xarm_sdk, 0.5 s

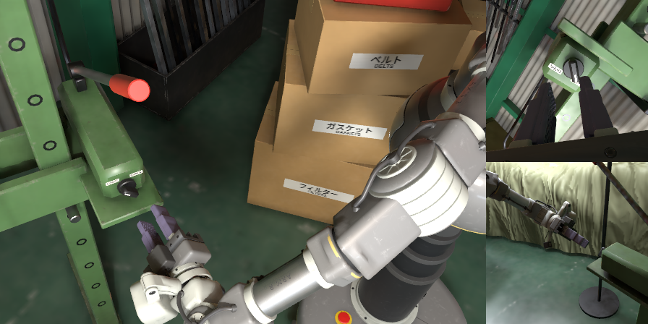R 418 470 882, 88 -47 -11, 27 66 -70, 28. Camera 82 814 1606, 30 -57 -76, -84 -54 7
arm.set_servo_cartesian([418.3, 469.7, 882.0, -98.5, 44.6, -124.1])
arm.set_gripper_position(253)

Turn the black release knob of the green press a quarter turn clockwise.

arm.set_servo_cartesian([455.6, 460.7, 877.3, -98.4, 44.6, -123.8])
